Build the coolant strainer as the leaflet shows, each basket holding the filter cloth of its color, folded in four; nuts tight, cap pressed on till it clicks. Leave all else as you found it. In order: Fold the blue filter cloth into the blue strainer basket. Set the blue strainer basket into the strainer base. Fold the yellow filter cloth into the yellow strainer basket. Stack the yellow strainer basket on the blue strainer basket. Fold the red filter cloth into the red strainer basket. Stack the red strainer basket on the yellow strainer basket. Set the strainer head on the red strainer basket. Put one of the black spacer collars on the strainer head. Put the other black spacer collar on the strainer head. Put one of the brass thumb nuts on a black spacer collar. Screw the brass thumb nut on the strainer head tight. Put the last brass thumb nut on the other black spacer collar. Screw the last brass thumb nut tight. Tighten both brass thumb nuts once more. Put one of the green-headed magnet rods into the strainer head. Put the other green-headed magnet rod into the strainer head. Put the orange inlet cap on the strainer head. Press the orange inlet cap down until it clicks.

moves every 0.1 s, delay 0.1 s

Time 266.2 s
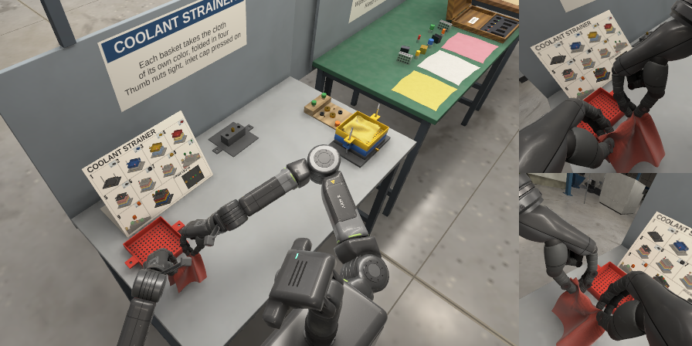C548 R448761401482595476408493539000t516542623i523556625m506556624r490543556l478542551e549700439 L435762388523595519545507411001t516457622i523441624m506441624r490457556l478458551e417756290

R492504508 L492504507
R492504507 L492504507
R492504508 L492504507
R492504508 L492503507
R491503509 L491502508
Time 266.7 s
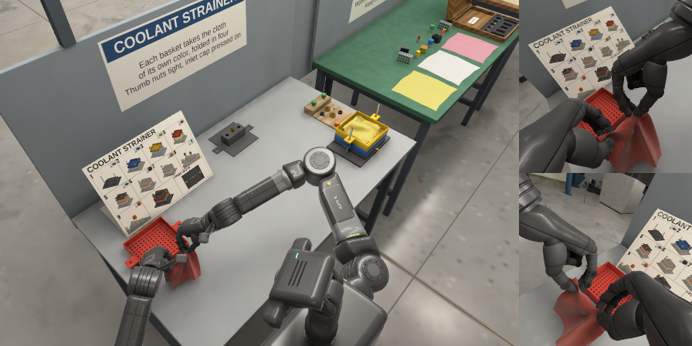C548 R443763405482595476408493539000t516542623i523556625m506556624r490543556l478542551e546703439 L431765392523595519545507411001t516457622i523441624m506441624r490457556l478458551e418757291

R491502509 L491501509
R491501509 L490502509
R490501510 L490501510
R489500510 L489501510
R489500511e491501497 L489500510
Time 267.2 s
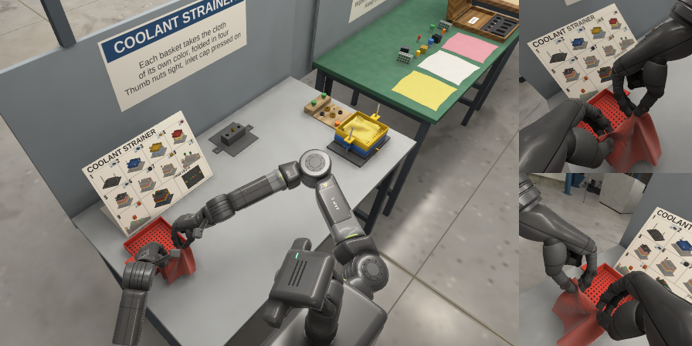C548 R438765410482595476408493539000t516542623i523556625m506556624r490543556l478542551e543705438 L426766396523595519545507411001t516458622i523441624m506441624r490457556l478458551e418757294

R489500511e491500497 L489500510
R489500511 L489499511
R489501511 L489501511
R488501511 L489501511
R488501511 L489501511
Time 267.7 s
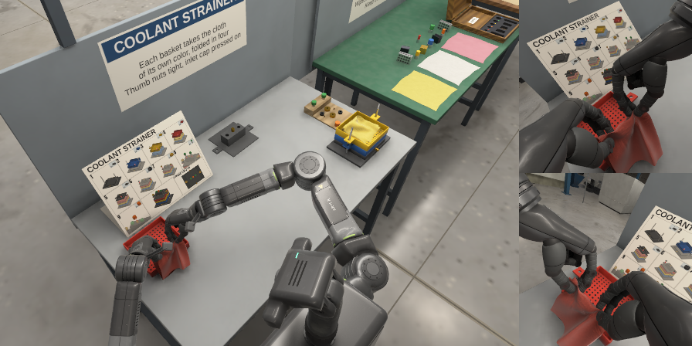C548 R432766416482595476408493539000t516542623i523556625m506556624r490543556l478542551e539706437 L420767402523595519545507411001t516457622i523441624m506441624r490457556l478458551e419755299

R489501511 L489500510
R489502511 L489501510
R489503510 L489502510
R490503510 L489503510
R490503510 L490502509
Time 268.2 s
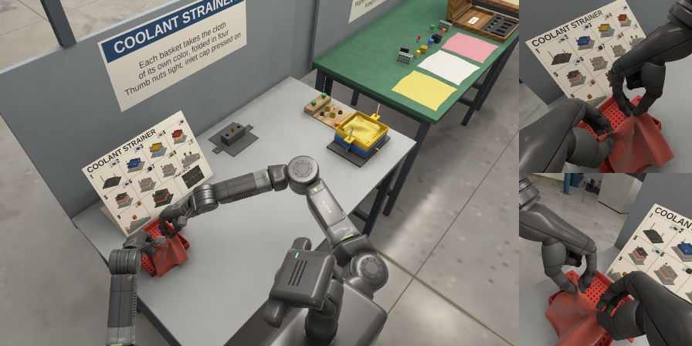C548 R426767421482595476408493539000t516542623i523556625m506556624r490543556l478542551e535709436 L414768408524595519545507411001t516457622i523441624m506441624r490457556l478458551e420754303

R490503510 L491502509
R491503509 L490502509
R492504509e491506496 L491503509
R492504508e489504495 L491503508
R491504508e490506495 L492503508
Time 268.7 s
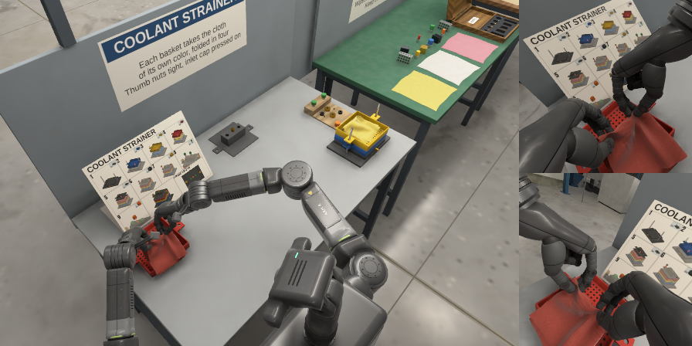C548 R421770426482595476408493539000t516542623i523556625m506556624r490543556l478542551e531713434 L409770412524595519545507411001t516457622i523441624m506441624r490457556l478458551e421753308

R492504508 L492503507
R493504507 L493504507
R493503507 L493503507
R493504507 L493504506
R494504506 L494504506
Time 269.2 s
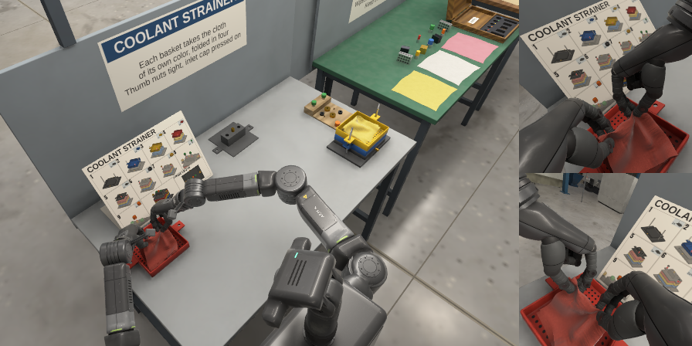C548 R417772430482595476408493539000t516542623i523556625m506556624r490543556l478542551e526716432 L405773416523595519545507411001t516457622i523441624m506441624r490457556l478458551e422752312

R495505506 L494504506
R495504506 L494503506
R495504505 L495503505
R495504505 L495503505
R495504505 L495503504
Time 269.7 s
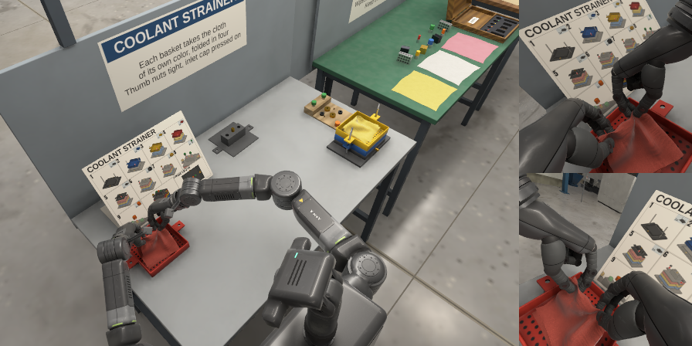C548 R413775433482595476408493539000t516542623i523556625m506556624r490543556l478542551e523720430 L401775420524595519545507411001t516457622i523441624m506441624r490457556l478458551e423751316

L497502503
hold
R501498500
hold
hold
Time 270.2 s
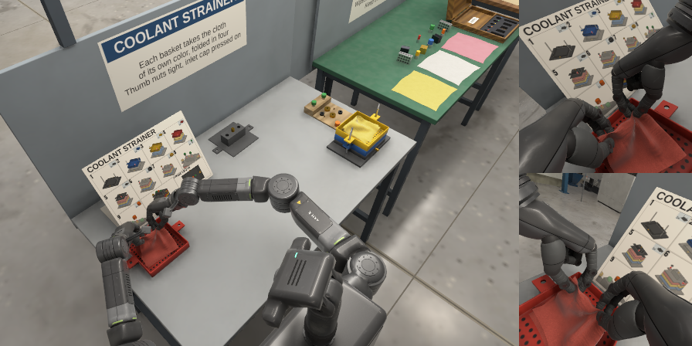C548 R412776435482595476408493539000t516542623i523556625m506556624r490543556l478542551e521722429 L400776421523595519545507411001t516457622i523441624m506441624r490457556l478458551e424751317

R500501500 L500501500
R499502502 L500502501
R499503502 L500504501
R499504502 L500504501
R498505502 L499505501
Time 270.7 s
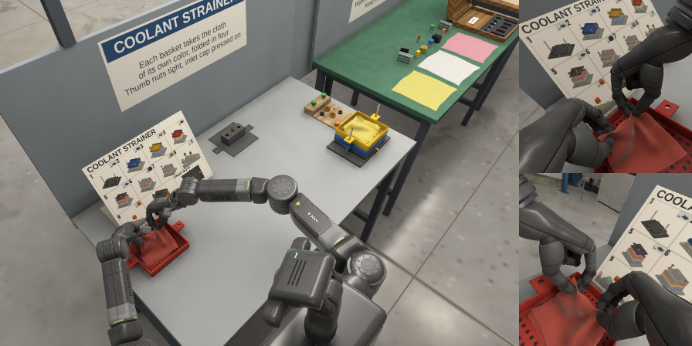C548 R411777435482595476408493539000t516542623i523556625m506556624r490543556l478542551e520723428 L400778421523595519545507411001t516457622i523441624m506441624r490457556l478458551e424751318

R498505502 L500505502
R498505502 L500505501
R499506502 L501506501
R499507502 L501506500
R499507502 L501506500
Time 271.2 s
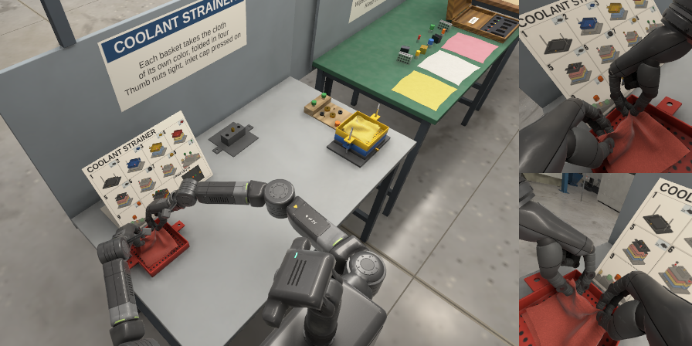C548 R410781437482595476408493539000t516542623i523556625m506556624r490543556l478542551e518726427 L399781422523595519545507411001t516457622i523441624m506441624r490457556l478458551e425752319

R499506501 L501506500
R499506501 L501506500
R500506500 L502506499
R500506500 L502505499
R501504500 L501504499
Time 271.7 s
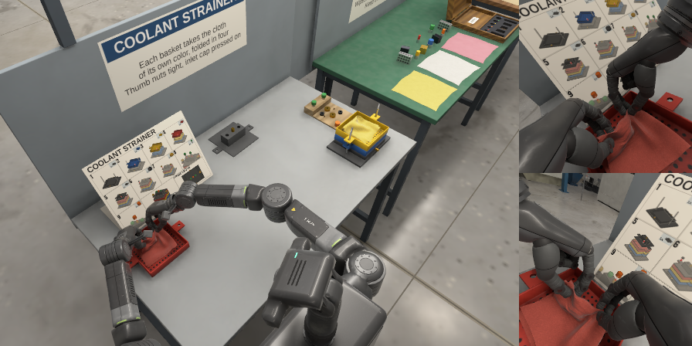C548 R409784438482595476408493539000t516542623i523556625m506556624r490543556l478542551e516729425 L399785422523595519545507411001t516457622i523441624m506441624r490457556l478458551e426753319

R501503500 L501503500i499506498
R501502500i499493498
hold
L501499499
hold
Rm500495498
hold
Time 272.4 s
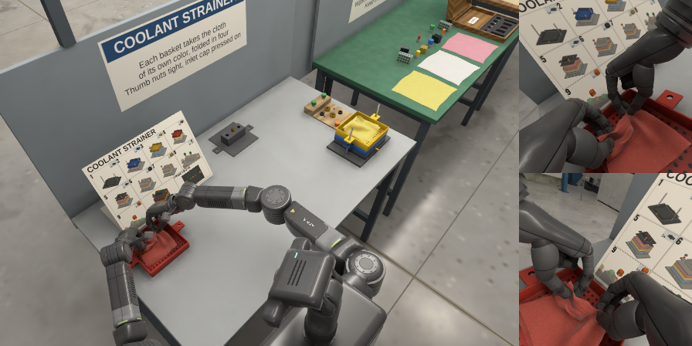C548 R408786438482595476408493539000t516542623i524556625m506556624r490543556l478542551e516731424 L399786422523595519545507411001t516457622i523441624m506441624r490457556l478458551e426754319

hold
R502498499
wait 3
R501499500 L500499500
L499499501
R501500500 L498499503
R501500501 L497499503
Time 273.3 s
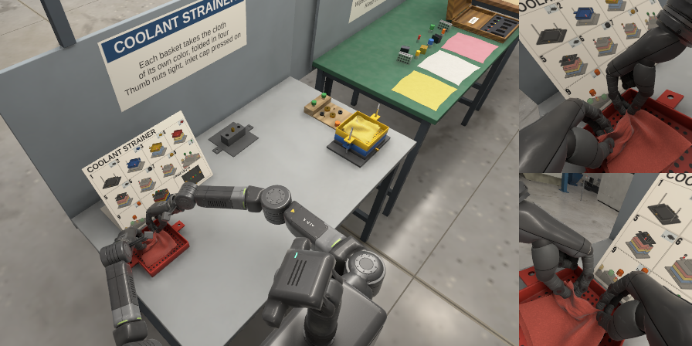C548 R408786438482595476408493539000t516542623i524556625m506556624r490543556l478542551e516731424 L399787423523595519545507411001t516457622i523441624m506441624r490457556l478458551e426754319

L497499504
R501499501 L497500504
R501500501 L498500504
R501500501 L497500504
R501500501 L497499504
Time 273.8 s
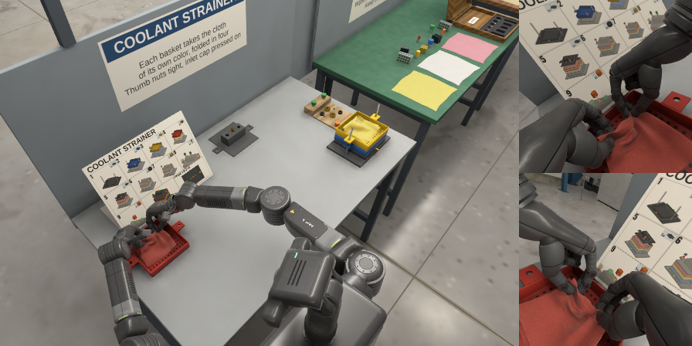C548 R408787439482595476408493539000t516542623i524556625m506556624r490543556l478542551e515731424 L397787425524595519545507411001t516458622i523441624m506441624r490457556l478458551e427752323

L498499504
L499500503
R501499500 L499501502t500493498i499505499m500504499
Lt500498500i500502500m500501500
L500500500t499499500
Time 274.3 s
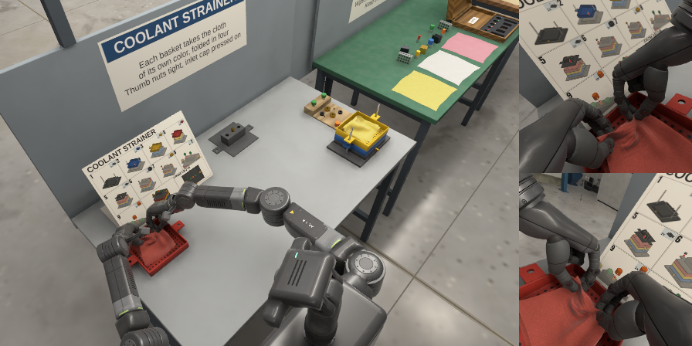C548 R408787439482595476408493539000t516542623i524556625m506556624r490543556l478542551e515732423 L396787427523595519545507411001t516458622i523441624m506442624r490457556l478458551e428751326

Lt500497499i500503499m500502499
Lt500494498m500503499
Lt500493498i499504499
R502499499 L502499499t500491497i499505498m500504498
L503499498t500491497
R503499499 L503500497t500490496i499506498m499505498
R504499498 L504500497t500495498i500503499m499503499
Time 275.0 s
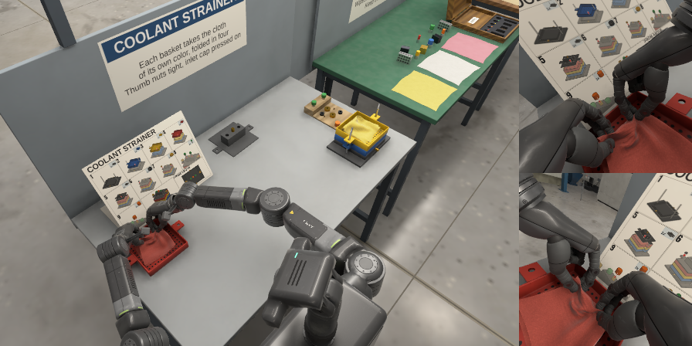C548 R408787440482595476408493539000t516542623i524556625m506556624r490543556l478542551e515732423 L396788427523595519545507411002t516458623i523442625m507442624r490457556l478458551e428751326

R504500497 L504500496t499497499m500502499
R504500497 L505500496i500502499
R503500497 L504500496
R503500497 L504500496
R503500497 L504500496
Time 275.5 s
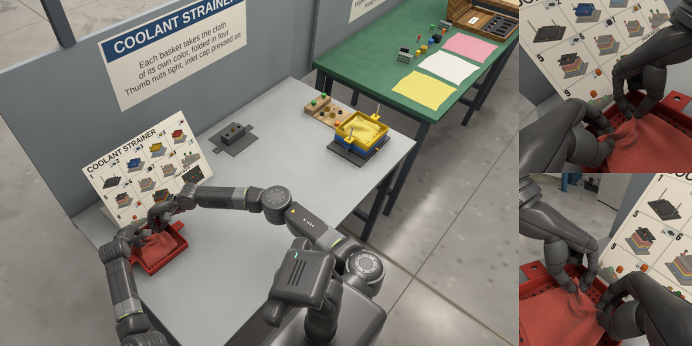C548 R409788439482595476408493539000t516542623i524556625m506556624r490543556l478542551e516732425 L397788426523595519545507411002t516459623i524442625m506441625r490457556l478458551e428753323

L504500497
Le499498498
R502499499 L502499499
L501498499
hold
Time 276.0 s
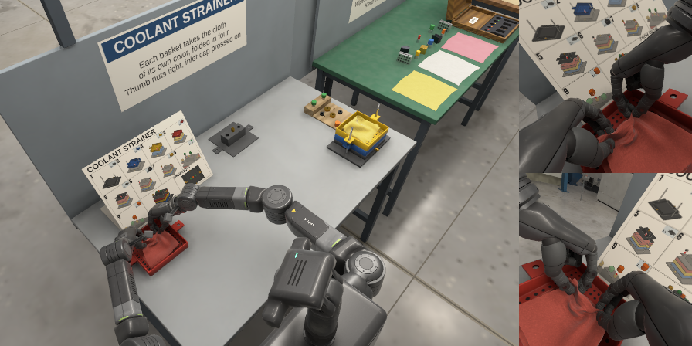C548 R410788438482595476408493539000t516542623i524556625m506556624r490543556l478542551e517731425 L398789425523595519545507411002t516459623i524442624m507441625r490457556l478458551e427753322

hold
R501497499 L501496500
R501495500 L500494500t500497499r500500501l500500501
R501494500t500506498i499498498m500500499r500499502l500499501 L500494501t499502500i500499500m499500500r500501502l501501502
R501496500t499493501i500506500m500507501r500496504l501498503 L500496501t499510501i500494501m500494501r500501503l501501503
R500497500t499484501i500512500m500512501r500498508l501498507 L500497501t499515502i500491501m500491501r500504506l501503505
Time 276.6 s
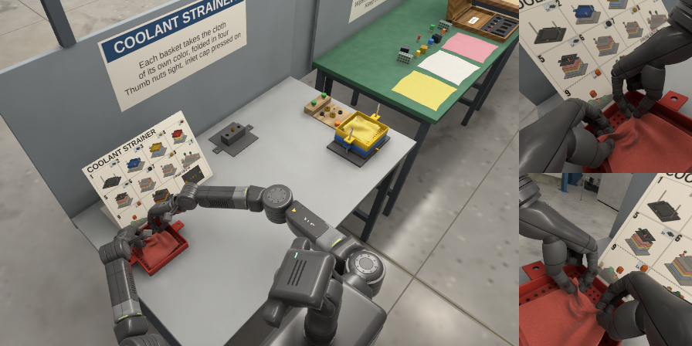C548 R410787438482595476408493539000t516542623i523556625m506556624r490542557l478541552e517731425 L398787425523595519545507411004t516460623i524441625m506441625r490457557l478459552e427752322

Rt499482502i500512501m500512502r500499507 Lt499514501r500502507l501502506
Rm500507501r500500505 L499498500i500495500m500495500
R501498500t500495500i500503500l500500502 Lt500503500r500499503l500500503
Rt500499500r500500502 L500498500r500500502
R501498500r500500501l500500501 L501498500
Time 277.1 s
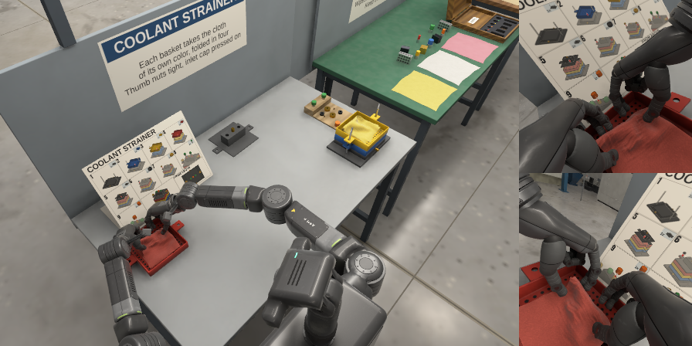C548 R409787439482595476408493539028t515525624i523569625m506568626r490540565l479539559e516731425 L397787425523595519545507411028t515475624i524432625m506432625r490460565l479461559e427751323

R500498499 L500497501
hold
R500497500 L500498500
R501497500 L500498500
R501494500 L500494500
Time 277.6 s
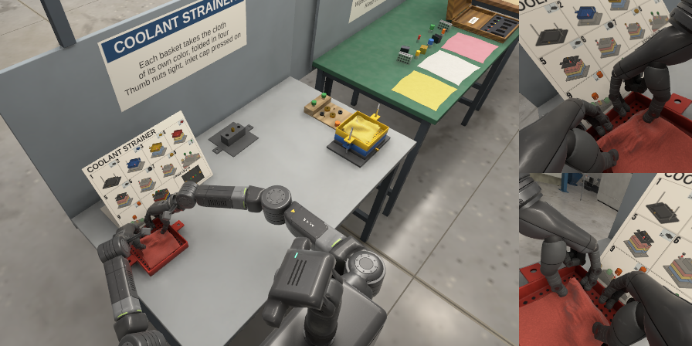C548 R409786439482595476408493539028t515525624i523569625m506568625r490540566l478539559e516731424 L397787426523595519545507411028t515475624i524432625m506432625r490460566l478461559e427751324

R501490499e498493499 L501489500
R501487499 L502486499
R502486499 L502485499
R502486499 L501485499
R502485499 L500485499
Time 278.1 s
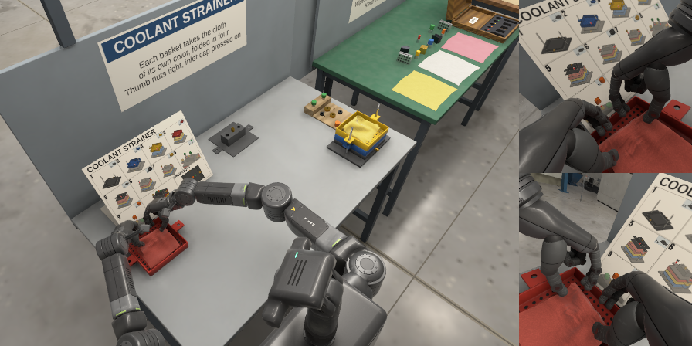C548 R409782439482595476408493539028t515525624i523569625m506568625r490540566l478539559e516728425 L397782426523595519545507411028t515475624i524432625m506432625r490460566l478461559e427749324

R503485499 L500485497
R505485500 L500485495
R507486500 L499486492
R510487500 L498488489
R512488499 L498489487
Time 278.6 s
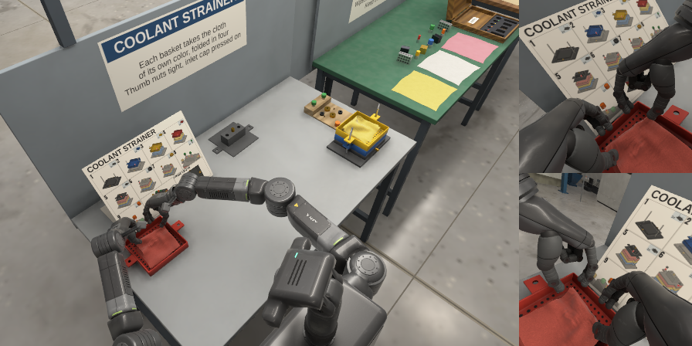C548 R410776439482595476408493539028t515525624i523569625m506568625r490540566l478539559e518724427 L396776425523595519545507411028t515475624i524432625m506432625r490460566l478461559e425747323

R513490500 L498491487
R512491499 L498492487
R511493499 L498493489
R508495499 L499495492
R504498499
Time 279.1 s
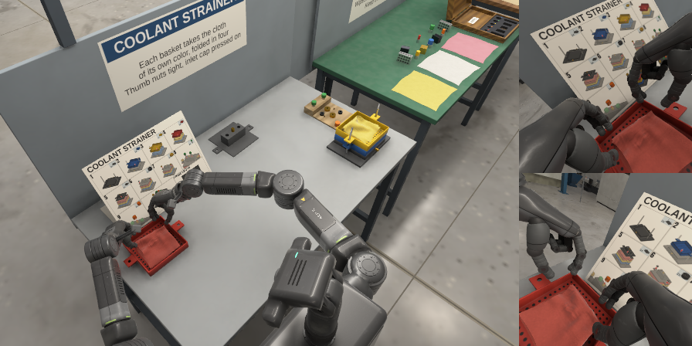C548 R416771439482595476408493539028t515525624i523569625m506568625r490540566l478539559e524720431 L394771418523595519545507411028t515475624i524432625m506432625r490460566l478461559e422747317

hold
hold
hold
R503496493 L501494489500499501500
R506493487e504489502 L501489479499498503500
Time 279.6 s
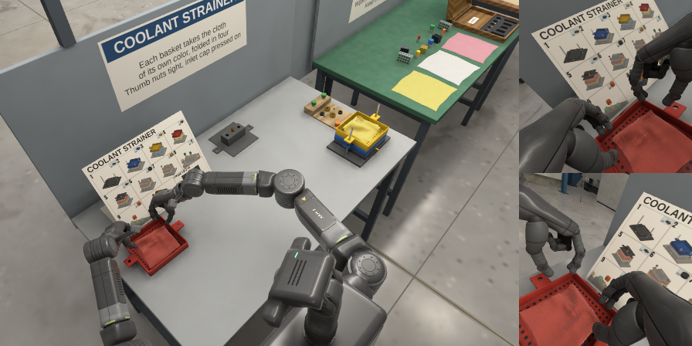C548 R416771439482595476408493539028t515525624i523569625m506568625r490540566l478539559e525720431 L394771418523595519545507411028t515475624i524432625m506432625r490460566l478461559e422747317

R508491481 L500485472498497503500
R508492479 L501485471498497503500
R508495477 L502485470498497503500
R508496476502501500500 L502485468498498503500
R508498473506504502500 L503485466498498503500
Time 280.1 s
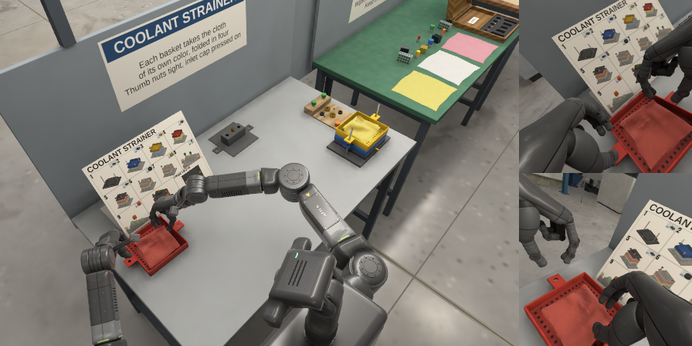C548 R419768430482595476408492539028t515525624i523569625m506568625r490540566l478539559e528714433 L394765404517597518549507413028t515475624i524432625m506432625r490460566l478461559e418748305

R509501471510506504500t500499500 L505486463498497503500e491496468
R509503470511507505500e496480494 L507487462498497503500
R508505471511507505500e493488493 L509489460497497503500
R507506474510507505500 L510490460497497502500
R506507477510507504500m500501500 L511493459497497501500
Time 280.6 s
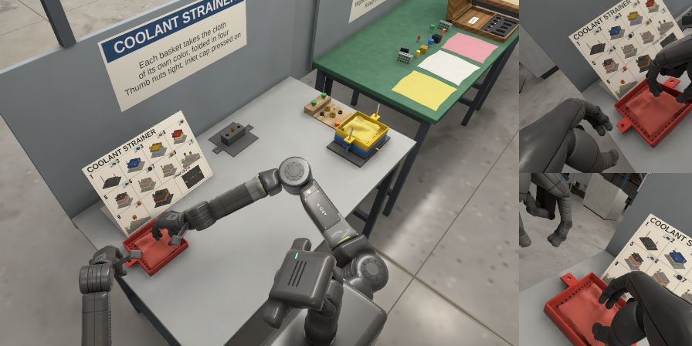C548 R422770417474596495414479546029t515524624i523569625m506568625r490540566l478539559e529705432 L396759385511598515553507415028t515475624i524432625m506432625r490460566l478461559e414747289

R505508480509506504500 L512493458497498500500
R503507482508505504500 L514493457497498500500
R503505489 L515493458497499501500
L516494459497498501500
L516495461497498500500
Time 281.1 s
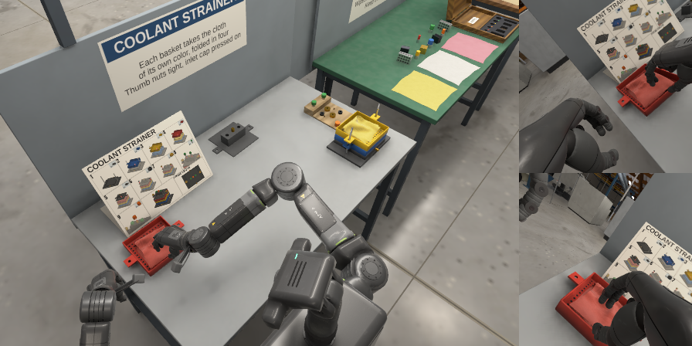C548 R423773409469595509419469550029t515524624i523569625m506569626r490540566l479539559e524708429 L401756366509599512556505417028t515475624i524432625m506432625r490460566l478461559e414745270

L517495463497498500500
L517496465
L516497468498499500500
L516498469498499500500
L516498471498499500500
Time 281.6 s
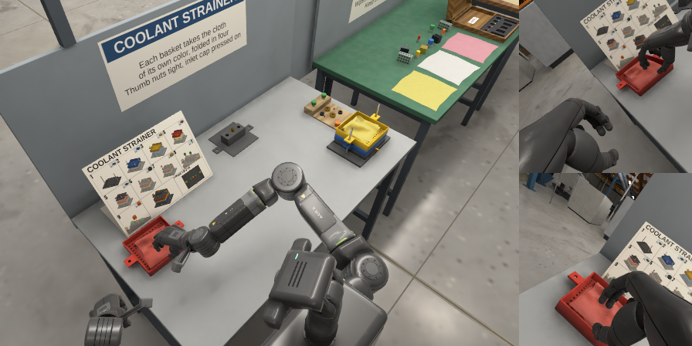C548 R424774409469595508419469550029t515524624i523569625m506569626r490540566l479539559e524708429 L409755347508599508559502419028t515475624i524432625m506432625r490460566l478461559e418741253

L516497473498499500500
L515498476498499500500
L510498485
L505499494
R501499500
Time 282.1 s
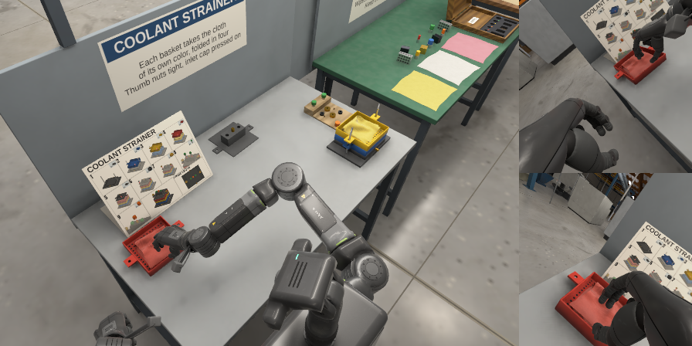C548 R424773409469595508419469550029t515524624i523569625m506569626r490540566l479539559e524708429 L415754335507600506560500420028t515475624i524432625m506432625r490460566l478461559e423734239

hold
hold
Rt500499501i500502501
Rt500491502i500511503m500506501r500499505l501499501
Rt500479502i499524502m499518502r499501525l502497513
Rt500470499i498528499m498527501r497527550l499509538
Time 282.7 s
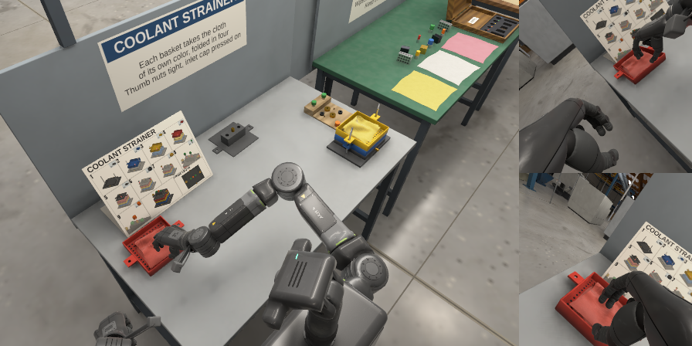C548 R423774409469595508419469550034t515522625i523572626m506570626r490540567l479539560e524708429 L415754335507600506560500420028t515475624i524432625m506431625r490460566l478461559e423734239

Rt500472497i498526496m498528499r494560550l494540547
Rm499521498r499560530l491566529
Rr500537508l494556506
Rr502517498l499528495
Rr500509498l500509496
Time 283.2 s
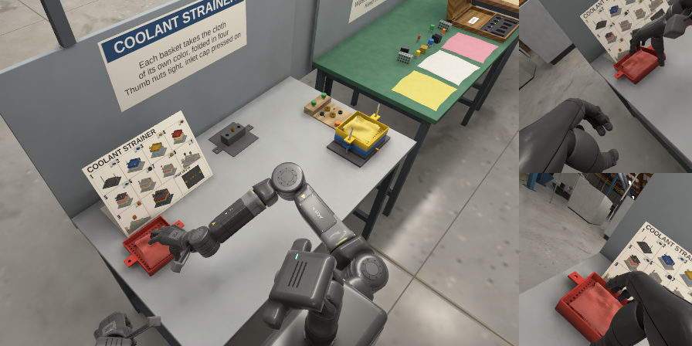C548 R423774409469595508419469550096t515489623i521605624m504605626r487598623l472595607e524708429 L415754335507600506560500420028t515475624i524432625m506431625r490460566l478461559e423734239

Rt500503501i500491501m500496500r500499498l500485505
R501500500t500509501i500486501m500490499r500490499l500492504
R501501501t500511501i500485501m500489500r500488500l501493503
Rt500512500i500487500m500488500r500487500l501496501
R501501500t500511500i500487500m500487500r500487500l500489501
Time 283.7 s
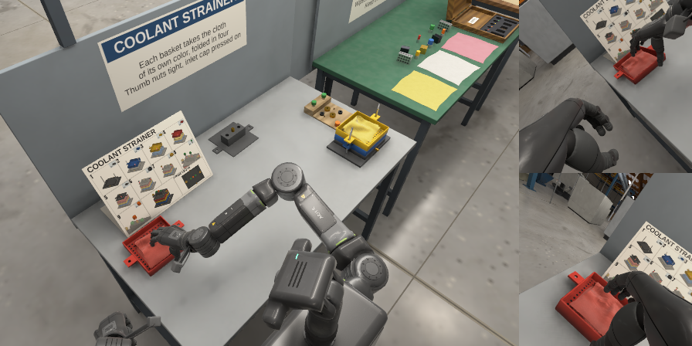C548 R423774409469595508419469550084t515496625i521593625m504598625r487595621l472593608e524709429 L415754335507600506560500420028t515475624i524432625m506431625r490460566l478461559e423734239

R501501500t500512500i500488500m500488500r500488500l500485501
R501501500t500512500i500488500m500488500r500488500l500488500
R501501501t500511500i500488500m500488500r500488500l500488500
R501501501t500510500i500488500m500488500r500488500l500488500
R501501500t500510500i500490500m500488500r500488500l500495500
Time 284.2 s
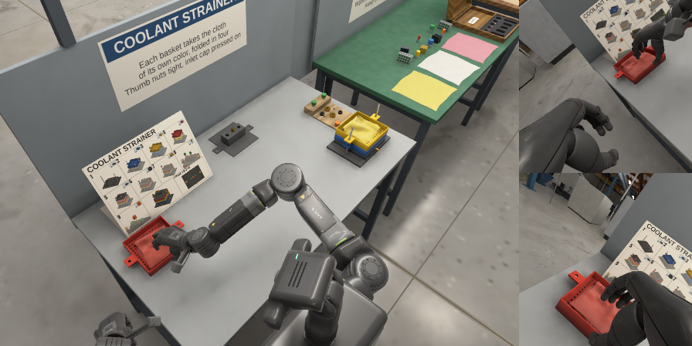C548 R423775409469595508419469550048t515513624i521574625m504579625r487576621l472575609e524709429 L415754335507600506560500420028t515475624i524432625m506431625r490460566l478461559e423734239

R501501500t500510500i500495500m500488500r500495500l500495500
R501501500t500511500i500497500m500495500r500495500
R500501501t500504500m500495500
Rt500505500
R501501500t501506498i500496499m500497499e498497498
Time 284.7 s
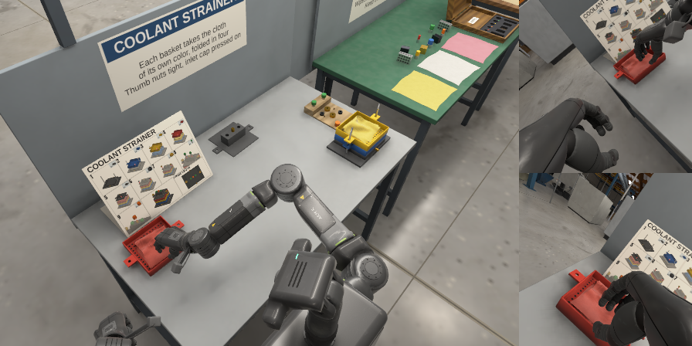C548 R423776409469595508419469550023t515527625i521564625m504566625r487566621l472566609e523710429 L415754335507600506560500420028t515475624i524432625m506431625r490460566l478461559e423734239

R501501500t500501500i500499500m500499500e498498498
Rt500501500
R501501501
R501501501
R501501501
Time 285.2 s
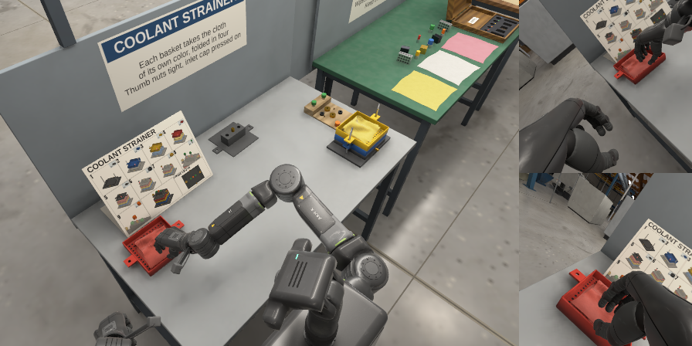C548 R423777410469595508419469550018t515530624i521563625m505563625r487564621l472566609e523710429 L415754335507600506560500420028t515475624i524432625m506431625r490460566l478461559e423734239

R501501500
R501501500
R501501500
R501501501
R501502500
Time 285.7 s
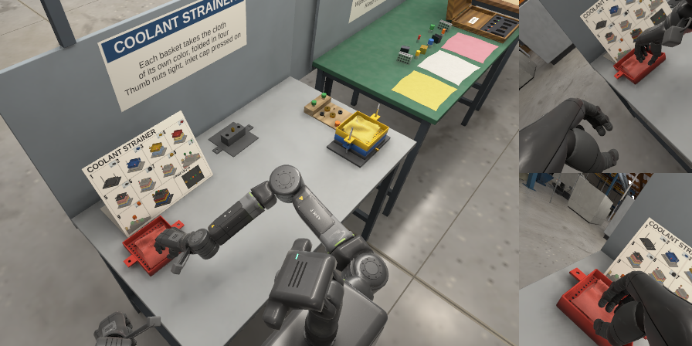C548 R422778410469595508419469550018t515530624i521563625m505563625r487564621l472566609e523711429 L415754335507600506560500420028t515475624i524432625m506431625r490460566l478461559e423734239

R501502500
R501503500
R501503500
R502504500
R502505500
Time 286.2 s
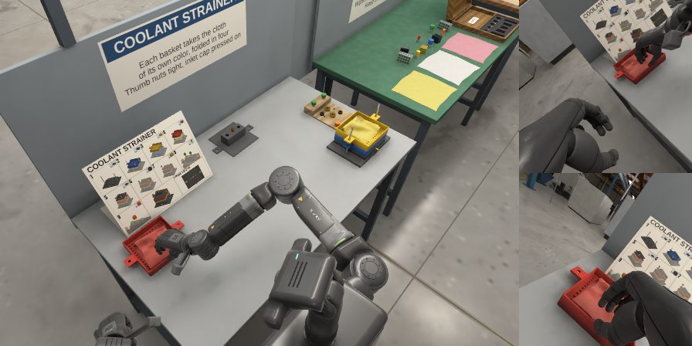C548 R422780410469595508419469550018t515530624i521563625m505563625r487564621l472566609e522712429 L415754335507600506560500420028t515475624i524432625m506431625r490460566l478461559e423734239

R502505501
R501505501
R501505500
R501504500
R501502500
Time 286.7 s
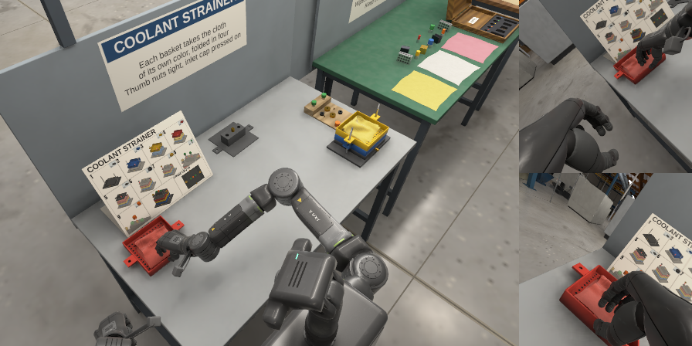C548 R422783410469595508419469550018t515530624i521563625m505563625r487564621l472566609e522715429 L415754335507600506560500420028t515475624i524432625m506431625r490460566l478461559e423734239

hold
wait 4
R501499501
hold
hold
hold
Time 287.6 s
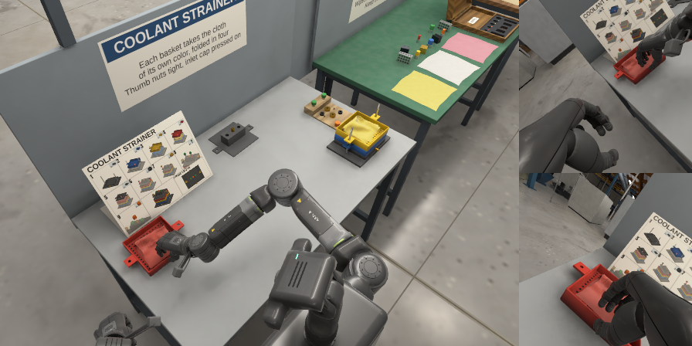C548 R422784410469595508419469550018t515530624i521563625m505563625r487564621l472566609e522715429 L415754335507600506560500420028t515475624i524432625m506431625r490460566l478461559e423734239

R502501500
R502503499i500499500r500499500l500499500
R503505499t500501500i499500500
R502505499t499500500r500499500
R502506499t500501500m499499500e497501498
R502507499r500499500l500499500e497502498
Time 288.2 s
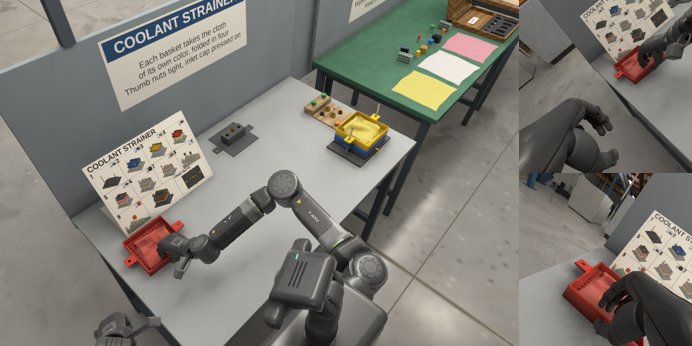C548 R423786410469595508419469550017t515531624i520563625m504563626r488563621l472565609e522717429 L415754335507600506560500420028t515475624i524432625m506431625r490460566l478461559e423734239

R502506500t500505499i500497499m500498499
R501506500t500501500i501499500m500499500
R501504501
R500503501
hold
